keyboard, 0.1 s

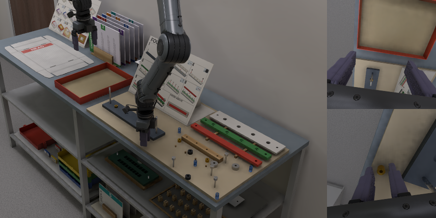R -55 1104 1519, 0 100 0, 26 0 97, 29. L -357 880 1984, 0 100 0, 74 0 67, 94. Base. Camera 1145, 1 53 85, 100 -2 0

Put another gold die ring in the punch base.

-
